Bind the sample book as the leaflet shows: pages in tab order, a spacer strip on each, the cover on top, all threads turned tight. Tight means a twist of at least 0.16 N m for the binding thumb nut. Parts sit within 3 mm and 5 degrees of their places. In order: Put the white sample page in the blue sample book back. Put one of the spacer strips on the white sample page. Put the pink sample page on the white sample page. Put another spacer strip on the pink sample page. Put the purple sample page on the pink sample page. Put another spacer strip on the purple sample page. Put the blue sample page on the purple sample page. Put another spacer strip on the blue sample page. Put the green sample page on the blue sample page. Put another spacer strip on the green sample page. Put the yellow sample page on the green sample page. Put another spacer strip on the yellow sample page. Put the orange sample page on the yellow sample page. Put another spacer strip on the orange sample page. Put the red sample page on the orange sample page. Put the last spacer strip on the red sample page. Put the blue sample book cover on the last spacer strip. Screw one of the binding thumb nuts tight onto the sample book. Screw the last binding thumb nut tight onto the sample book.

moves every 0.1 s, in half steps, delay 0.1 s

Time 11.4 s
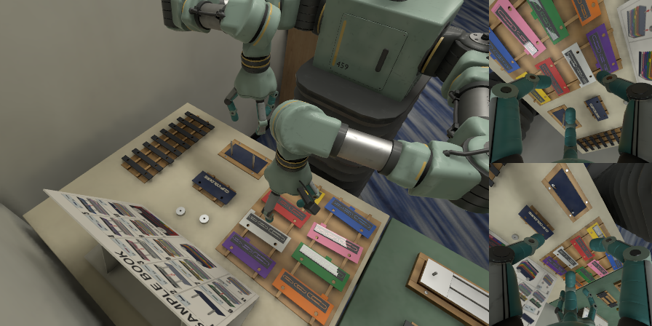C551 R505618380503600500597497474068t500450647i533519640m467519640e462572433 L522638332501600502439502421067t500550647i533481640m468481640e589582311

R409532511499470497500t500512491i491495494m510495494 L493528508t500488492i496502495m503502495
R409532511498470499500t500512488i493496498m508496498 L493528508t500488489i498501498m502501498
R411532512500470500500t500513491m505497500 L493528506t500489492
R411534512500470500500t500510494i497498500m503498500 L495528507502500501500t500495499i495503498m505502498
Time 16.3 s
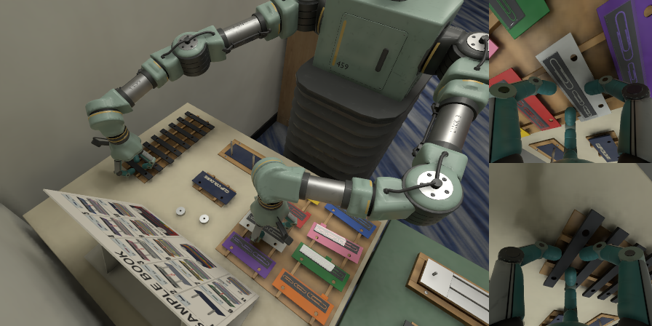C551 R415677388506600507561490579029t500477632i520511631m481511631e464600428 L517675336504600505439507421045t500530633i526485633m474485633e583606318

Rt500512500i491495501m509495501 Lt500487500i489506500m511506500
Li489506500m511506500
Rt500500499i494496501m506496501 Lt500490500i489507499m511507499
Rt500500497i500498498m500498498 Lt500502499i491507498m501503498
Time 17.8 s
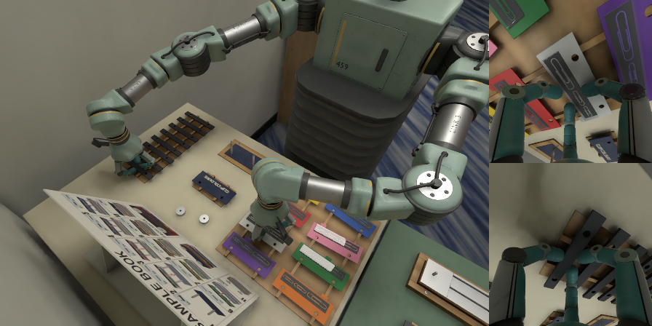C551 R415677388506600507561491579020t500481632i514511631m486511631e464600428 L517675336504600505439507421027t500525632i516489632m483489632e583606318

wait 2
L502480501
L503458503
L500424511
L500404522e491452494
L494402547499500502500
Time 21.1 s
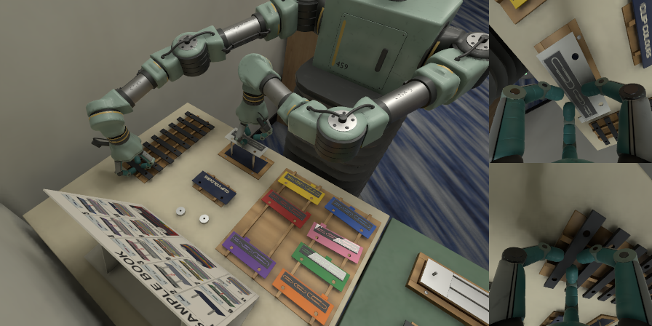C551 R415677388506600507561491579020t500481632i514511632m486511631e464600428 L504659403496600495439493421025t500526633i515489631m486489631e550601351

L501506498
L503506499
L503508499
L503508499
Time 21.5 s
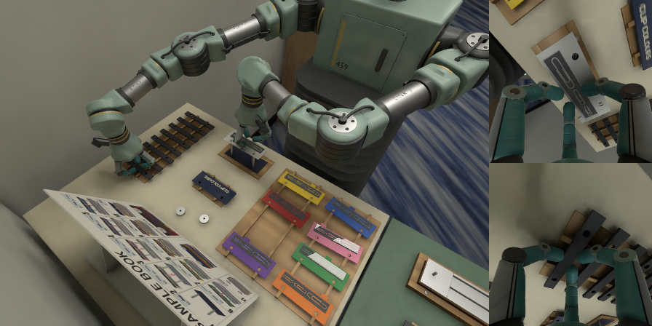C551 R415677388506600507561491579020t500481632i514511632m486511631e464600428 L504660402496600495439493421025t500526633i515489631m486489631e550601350

L502508501
L502506501
L502506501
hold
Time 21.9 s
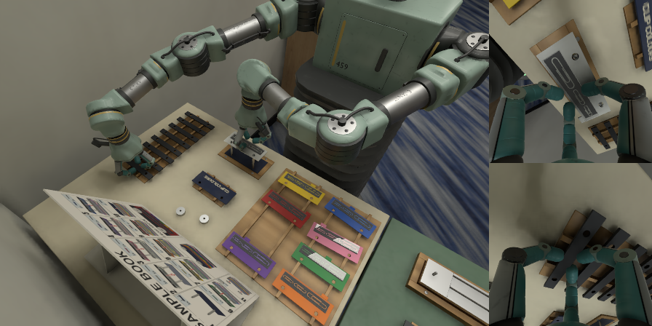C551 R415677388506600507561491579020t500481632i514511632m486511631e464600428 L504662402496600495439493421025t500526633i515489631m486489631e550603351

hold
hold
L503510499
L503520499
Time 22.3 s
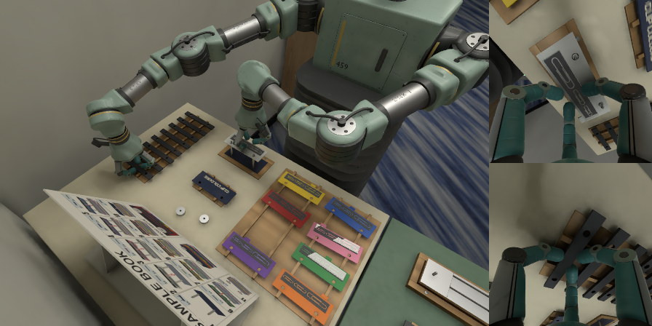C551 R415677388506600507561491579020t500481632i514511632m486511631e464600428 L504663402496600495439493421025t500526633i515489631m486489631e550603351

L503534499
R507498505 L502540501
R507488503 L504546501
R507472503i500495499m501495498 L504544501
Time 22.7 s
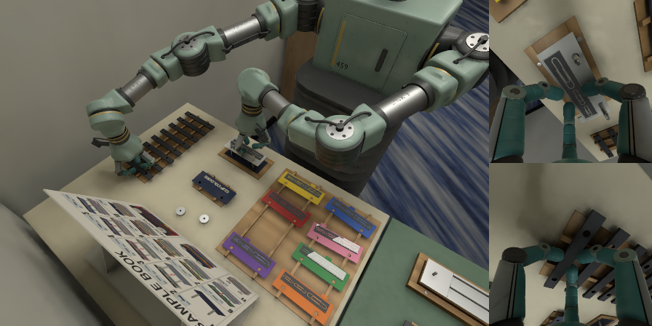C551 R415677388506600507561491579020t500481632i514510632m486510632e464600428 L504669402496600495439493421025t500526633i515489631m486489631e551606351

R509446504 L502538501
R513422505i497496497m503496498 L504532500i499503499m501503499
R527410507 L504518500t500497498i502501500m498501500
R542412508 L504508500t500501499i507498501m493498501
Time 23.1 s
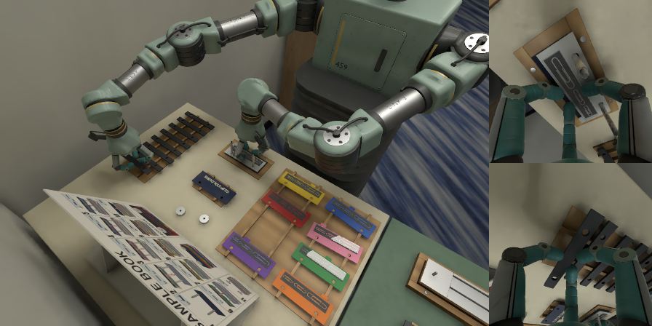C551 R416669388506600507561491579020t500480633i514510632m486510631e461595433 L504676402496600495439493421025t500526633i515489631m486489631e552611352

R563426510 Lt500504501i511496502m489496502
R579446512i498497499 L502494501t500505501i511496502m489496502
R595466514 L502474501501500498500t500504500i506497501m493497501
R604482513 L502450501503500497500m497499500
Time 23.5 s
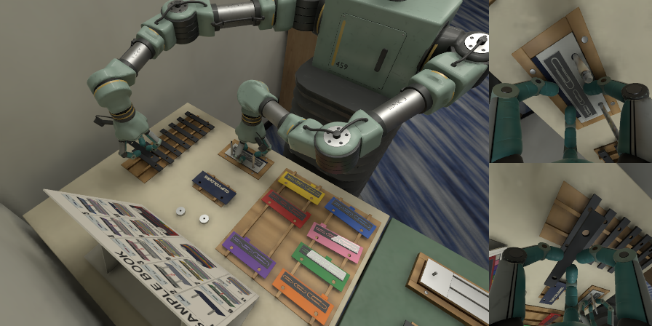C551 R426657390505600507561491579020t500480633i514510631m486510631e457585445 L504677402496600495439493421041t500529633i525486633m476486632e552612352

R609490513 L503424499506500496500
R611496514 L503408497506500496500
R611496514 L515412484507500494500
R611498514 L527428470
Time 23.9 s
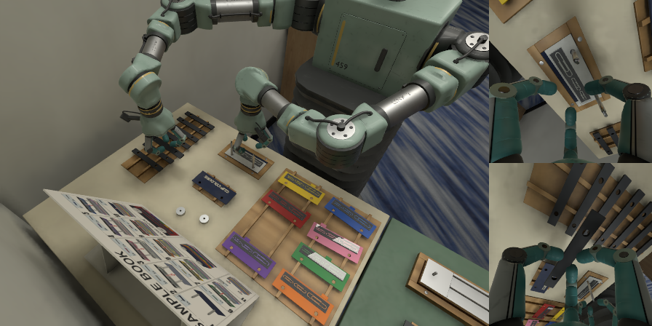C551 R444656392505600507561491579020t500480633i514510632m486510631e455584455 L504664402498600498439497421044t500531632i526485633m474485632e551605350

R611498514 L549452442504498495500e536480437
R610498516 L565470418503498497500e556496419
R611496514 L578486402503496497500
R611496514 L584496398503496497500
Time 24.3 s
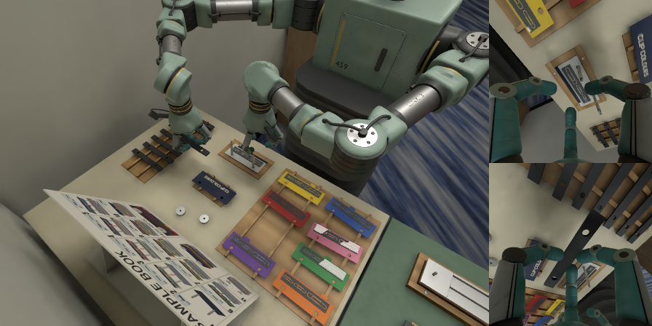C551 R463656395505600507561491579020t500480633i514510632m486510631e455584459 L512656391500600500440500420044t500531632i526485633m474485632e556600340

R609498513 L586500398503496497500
R610498516 L583500400
R608498515 L583500400501496498500
R608498515 L584498398501496496500
